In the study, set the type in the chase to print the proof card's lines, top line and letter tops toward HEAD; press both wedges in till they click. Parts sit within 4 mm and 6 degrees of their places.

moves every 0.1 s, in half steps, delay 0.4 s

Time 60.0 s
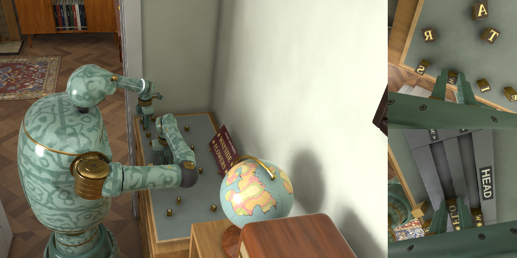C535 R481761555499600500597501524019e504710484 L452763630500600499546500411019e382706647

hold
hold
hold
R502500499500500500510
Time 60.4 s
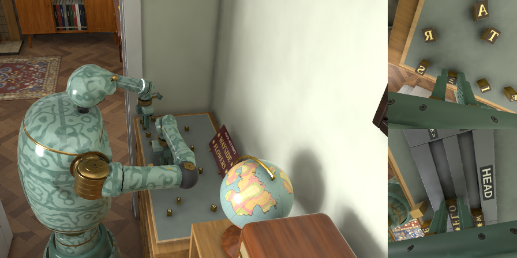C535 R481761554500600500597500524019e504710484 L452763630500600500546500411019e382706647

hold
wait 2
R499492498 L499492498
R499476498 L499472498
R501460495 L501454495500498500500
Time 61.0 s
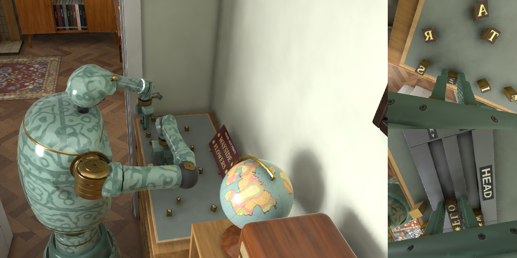C535 R482761554500600500597500524029e504710484 L452763630500600500546500411019e382706647

R507454484500498500500 L505450485500492500500
R518456467500494500500e514478469 L513458467500482500500
R532462440500492500500 L523472440501468502500
R544474417500488500500 L532486416501456502500
R553486400500486500500 L539494401500448500500
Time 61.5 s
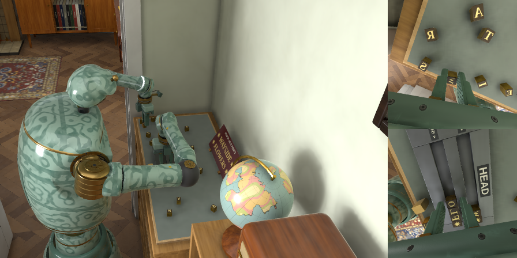C535 R482756553500600500597500524029e505705483 L452756630500600500547500412019e383704648

R554496394500486500500 L543498394500444500500
R550500399498486501500 L543498392498442501500
R544500417498488501500 L543498392498440501500
R530500443498492501500e495498440 L542498393500440500500
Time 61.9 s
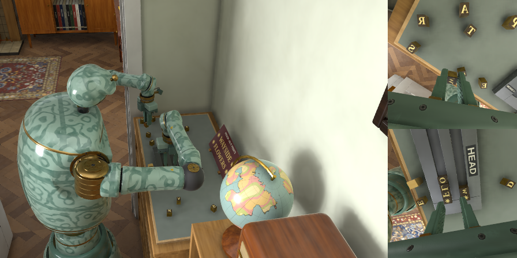C535 R490749540500600501595500531029e509701466 L458751616500600500568500427019e396709647

R516500468499496498500 L542498393500440500500e607498457
R505500485499498498500 L543498394497440499500e602498445
L541500395497442499500
L539500403499448498500
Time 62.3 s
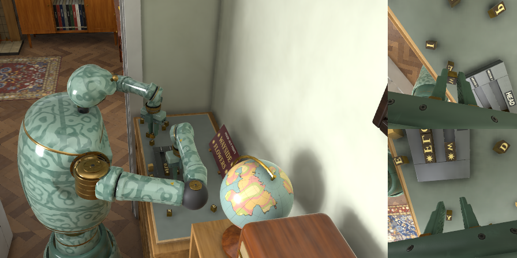C535 R500749521500600501592500539029e509699447 L467751593500600500592501461019e420710642

L532502419499456498500
L521504444497468499500
L512506470497480499500
L505504488
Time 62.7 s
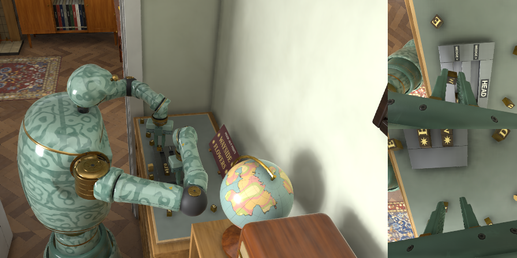C535 R501749518500600500591500540029e509699445 L476751571500600500600500502019e440708630

L501500497500498500500
hold
hold
hold
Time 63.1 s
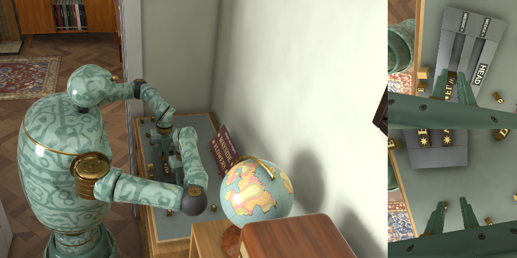C535 R501749518500600500591500540029e509699445 L480753561500600500598500522019e447707624

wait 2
L498500501
hold
R499498503
hold
R500500500
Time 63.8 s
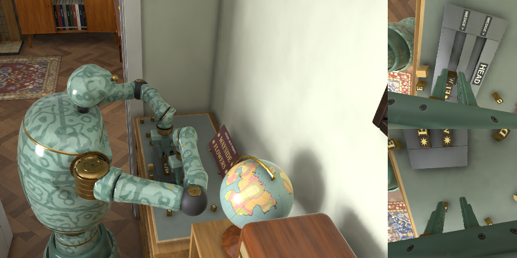C535 R501749518500600500591500540029e509699445 L480753561500600500598500522019e447707624

R499500498 L499506498
L501516497
L501522497
L500522500
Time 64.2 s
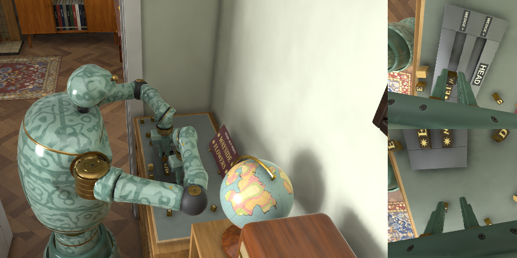C535 R501749518500600500591500540029e509699446 L480753561500600500598500522019e446707624

L500520500
L499518498
L500512496
L500508496
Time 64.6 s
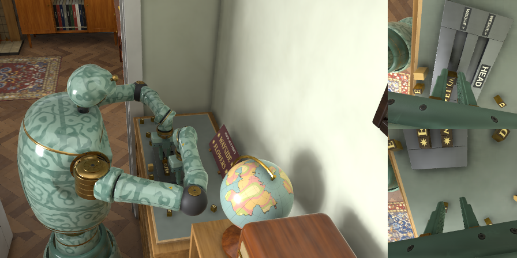C535 R501749518500600500591500540029e509699445 L481757561500600500598500522019e446710624

hold
hold
hold
L499498498500500500510
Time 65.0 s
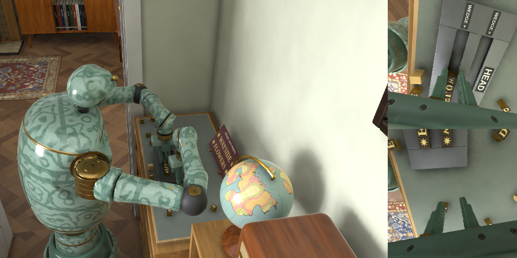C535 R501749518500600500591500540029e509699445 L481760560500600500598500522019e446712623

hold
hold
hold
L498492501
L498476501e503490501
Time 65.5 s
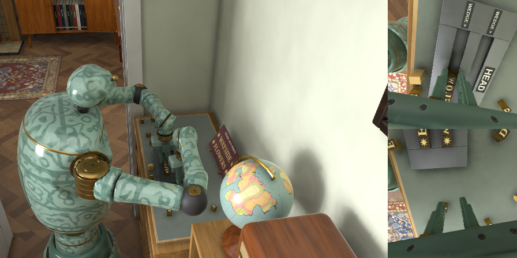C535 R501749518500600500591500540029e509699445 L481760560500600500598500522029e446712623

R495500503 L499464505500504500500
R484502509 L496468516500514500500
R467506519 L491478536500528500506
R444512535 L483490563500550500500
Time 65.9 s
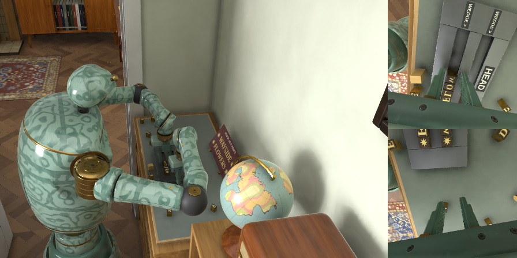C535 R501749518500600500592500540029e509699445 L481757560500600500598500522029e446711623

R422516550 L478498589500570500500
R405520560 L473500608500586500500
R402520562 L471500617500592500500e403530552
R406518557 L470500619500596500500e401530544
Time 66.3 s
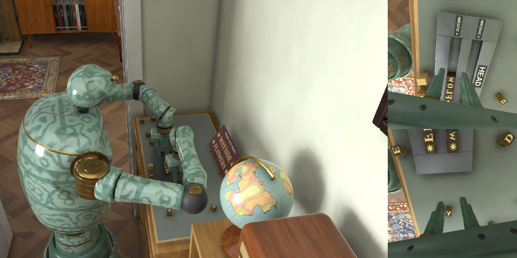C535 R495751522500600500592500540029e510701451 L479753568500600500600500501029e441709628

R423512547501500502500 L470500619502596499500e403524536
R447510533 L472500618502596499500
R469508518 L472500618502596499500
R486506508 L472502618502596499500
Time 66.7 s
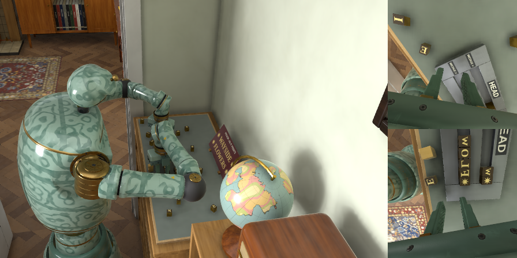C535 R475755535501600500592499540029e508706470 L473753592500600499580500440035e422715639

R497502502 L471502621502596499500
L471500621502596499500e440516500
L471500614500592500500e453522495
L473506606500586500500
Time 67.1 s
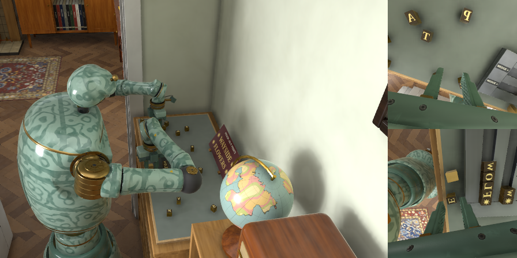C535 R467757540500600500592500540029e506708478 L467753617500600500523500403035e403718644

L480510588502570499500
L485512562502550499500
L491510533502530499500
L498506513
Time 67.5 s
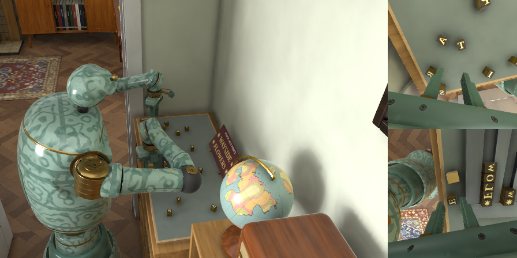C535 R467757540500600500591500540029e506708477 L461753641500600499458499409035e393722643

hold
hold
L499500498500500500500
hold
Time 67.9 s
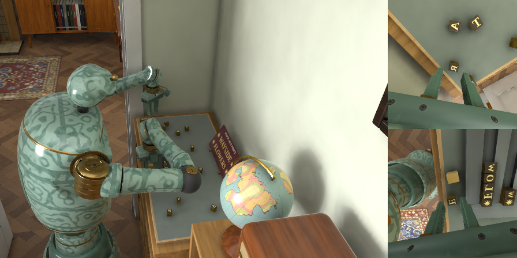C535 R467757540500600500591500540029e506708477 L459755650500600500437500423035e391725642

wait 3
L501498497
hold
L501498497
hold
hold
R499510498500502500497e497514499
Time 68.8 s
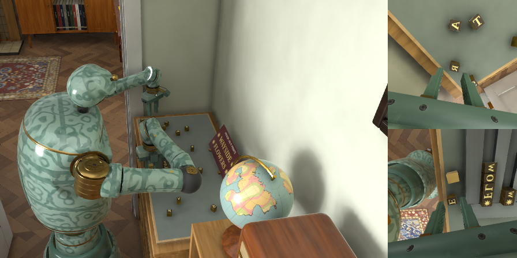C535 R467757540500600500591500540029e506708477 L459756650500600500437500423035e391725642

R498522497500502500497
R498528497
R499526498
R500520500
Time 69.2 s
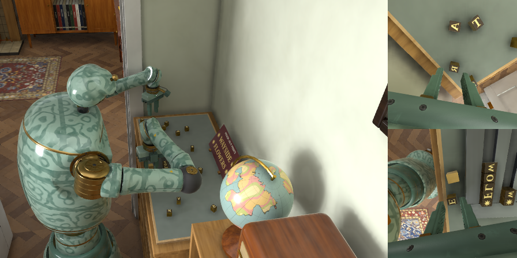C535 R467757540500600500592500540029e506709477 L459755650500600500437500423035e391725642

R500512500500500500482
hold
R499504498
hold
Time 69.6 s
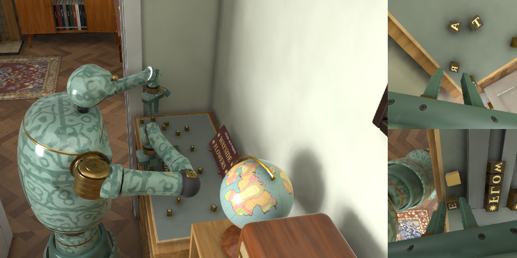C535 R467763539500600500592500540026e505713477 L459755650500600500437500423035e391725642

R499500498
R499482498
R502462508500502500500
R523450547500510500500
R545454589500520500500
R555472611500524500500e476478574
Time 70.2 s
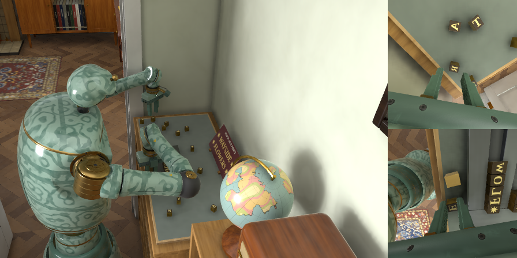C535 R467762539500600500592500540019e505712477 L459756650500600500437500423035e391725642

R553492608502524499500
R534500566
R512500525
hold
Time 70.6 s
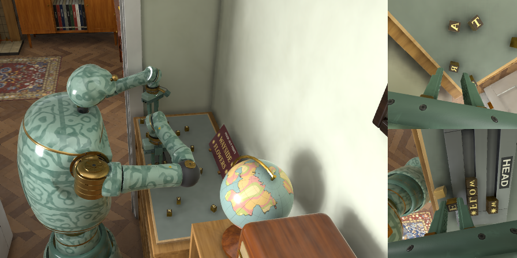C535 R475754555499600499596501528019e503705487 L459756650500600500437500423035e391725642

hold
R499510498 L498510497
R500520496500498500500 L499522494
R500524496 L500528493
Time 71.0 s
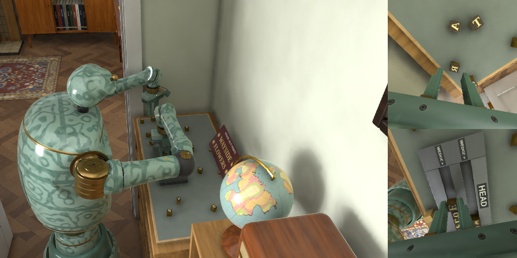C535 R479754563500600500597500523019e500705493 L459755649500600500437500423035e391725642

R498522497 L500528496
R499518498 L499520498
R499516498 L499512498500500500473
R500510496
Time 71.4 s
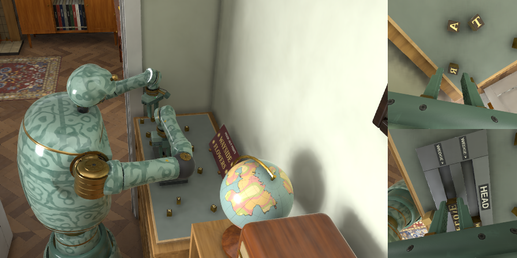C535 R479757563500600500597500524019e500707493 L459759649500600500437500423035e391728640

R500506496 L499502498
R500504496
hold
R501504497
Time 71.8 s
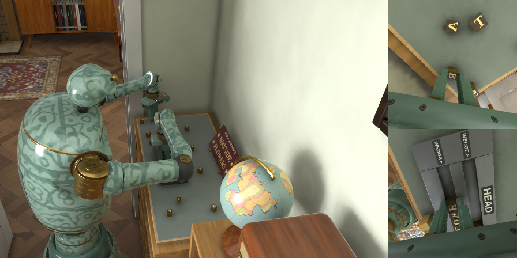C535 R479761563500600501597500524019e500709492 L459762648500600500437500423019e391731639

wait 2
R500502500
R500500500497500499510
hold
R500500500500500500500
hold
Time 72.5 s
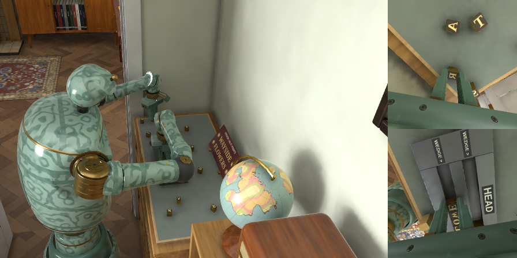C535 R479761562500600501597500524019e500709492 L459762648500600500437500423019e391731639

R500496500 L499498498
R498480501 L499480498
R499464498 L501460497500502500500
R506466487500504500500 L502448487500504500500
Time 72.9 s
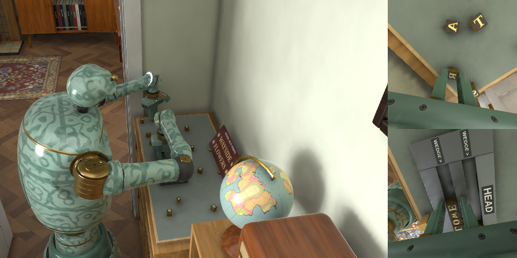C535 R479761562500600500597500524029e500709492 L459762648500600500437500423019e391731639

R520478475500510500506 L505452469500508500500
R539490452500520500500e523506447 L514466441500514500500
R556498428500530500500 L521482414500520500500
R569500411500538500500 L527492392500524500500
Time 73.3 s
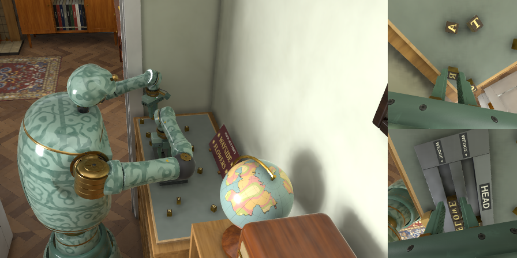C535 R480755562500600500597500523029e501705492 L459756647500600500436500424019e391725642

R575500403500542500500 L529496379500528500500
R578500399500544500500 L529498375497530499500
R578500399498544501500e509506395 L529498375497530499500e572494488
R578500399497544499500e500506401 L530498376498530501500e582492482
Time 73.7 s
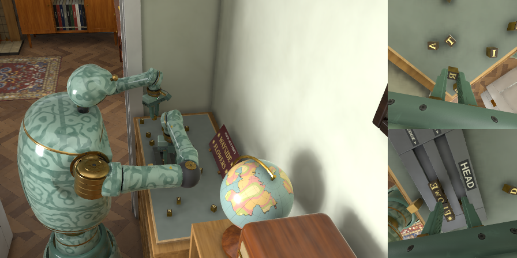C535 R491754548500600500600500503035e507707477 L463751631500600501426500433019e397721643

R580498398499544498500 L530498376500530500500e590488476
R581498397499544498500 L531498374499530498500
R579500401498542501500 L530498376499528498500
R572504409498540501500 L526498385497526499500
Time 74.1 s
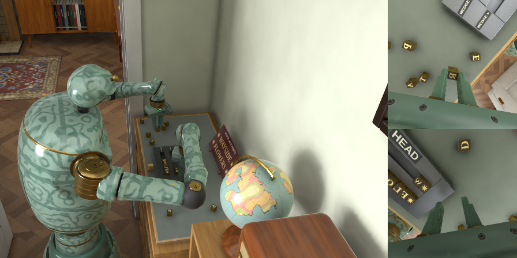C535 R508754528500600500596500471035e509708454 L470751605499600500413500450019e412721641

R562508420499536498500 L522498399498524501500e579490452
R543510443499524498500 L516502428500518500500e554494462
R527510463499516498500 L511506455499510498500e531504473
R512506484 L505506481
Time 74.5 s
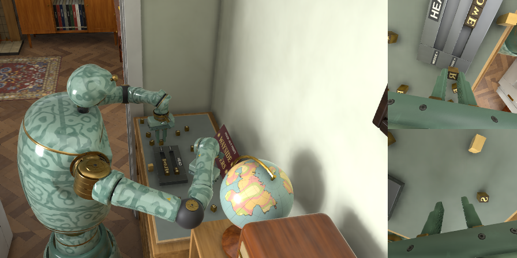C535 R525755507499600500582501442035e506707436 L476751580500600501405500469019e432720631

L501502495
R498498501500500500500
hold
R498500501 L499500498
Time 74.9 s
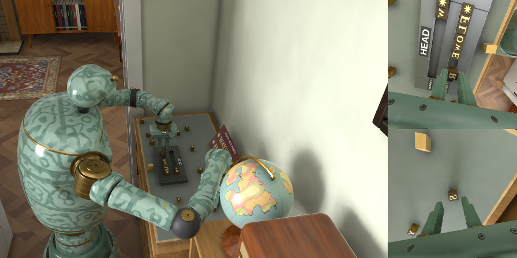C535 R532757498500600500573500432035e504708430 L479753569500600500403500477019e440719625

R498510501 L501502490
R497522499 L504504484
R498528497 L504510486
R498528497 L501518495
R497520499 L499522498
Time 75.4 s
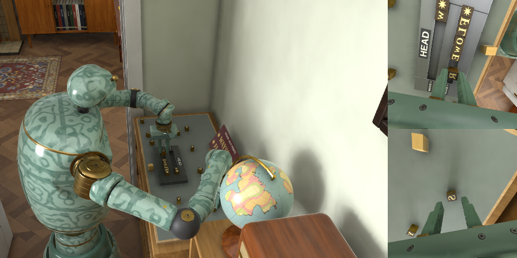C535 R532758498500600500573500432035e504708430 L479753568500600500403500477019e441720625

R498512501500500500473 L498520501
L499516498
L499514498
L501512497
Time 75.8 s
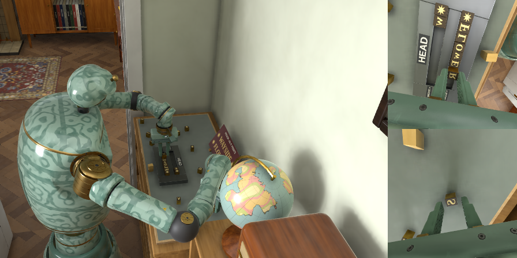C535 R531763498500600500573500432035e503711430 L480756566500600500403500477019e441723623

L500512496
hold
hold
hold
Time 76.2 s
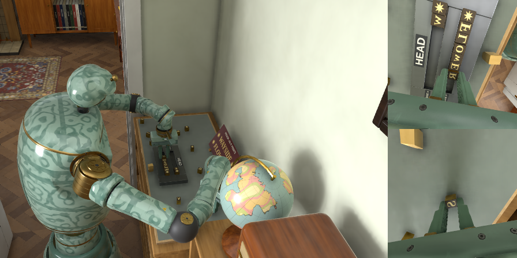C535 R531764498500600500573500432019e503711430 L479758566500600500403500477019e440725622

hold
hold
R502498499
hold
hold
R502500499
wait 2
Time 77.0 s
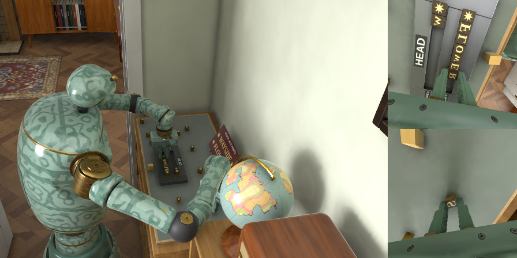C535 R531764498500600500573500432019e503711430 L480759566500600500403500477019e440725622

L501506497
L499502498500500500510
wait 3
R497496499 L500494500
R497478499 L500480500
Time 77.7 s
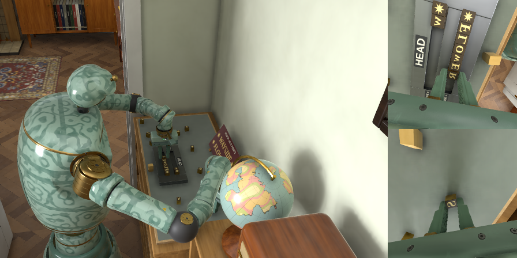C535 R532764498500600500573500432019e503711430 L480759566500600500403500478029e440725622

R498458501500502500500 L499464503
R493450511500508500500 L498454513500496500500
R482454524500520500500 L497456527500488500500
R465468548500538500500 L497472555500476500500
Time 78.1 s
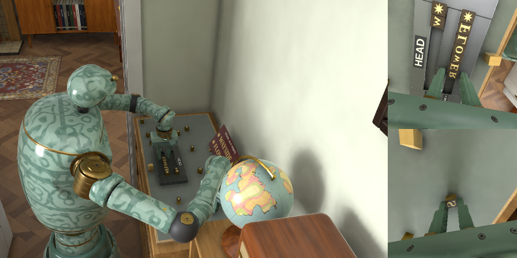C535 R531763498500600500573500432019e503711430 L480758566500600500403500477029e441724623

R450484569500556500500 L498490580500466500500
R437494587500572500500e514512568 L498498600500460500500e438496548
R432498595500580500500e516504579 L498500612500454500500e429498546
R429498597500582500500e513500585 L498500617500452500500e430494543
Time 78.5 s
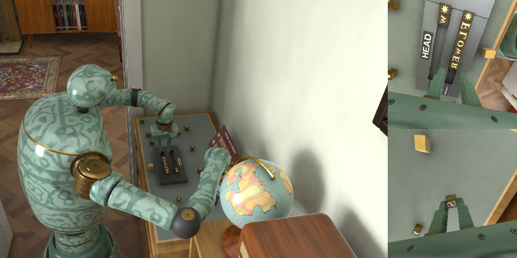C535 R529754501500600500566500424019e505707434 L480749570500600500404500472029e439715628

R427500598501582502500e508500590 L499500614501452502500e435490535
R428498599501584502500e502498596 L499500605501456502500
R429498597500584500500e496498600 L499500593500462500500
R427500598500586500500e489498601 L498500568502472499500
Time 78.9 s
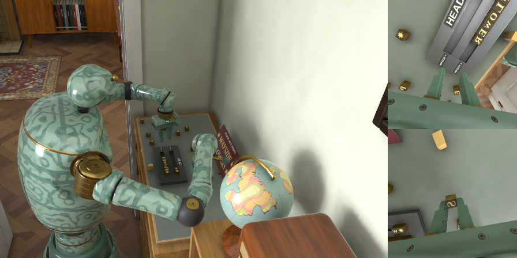C535 R516753519500600500519500402019e508709450 L479749592500600500417500444029e425714638

R429500597502584499500e482494601 L498498540502482499500
R429498597502584499500e473492601 L500498516
R429498597501584502500e466490601 L500498504
R435498591501578502500e461496592 L500500500500500500500
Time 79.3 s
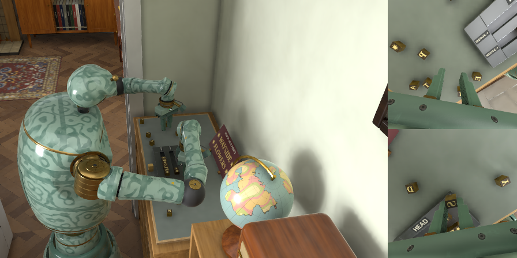C535 R500753540500600499459499409019e508708471 L479749613500600499438499421029e415713642

R444500579502568499500e460496579
R459502556502550499500e468498556
R475506533502530499500
R490506515503514501500
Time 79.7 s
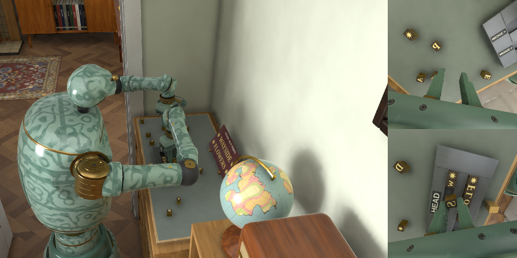C535 R485753560500600499415499448019e501706492 L479749616500600500442500418029e414712643

hold
R500498500
hold
hold
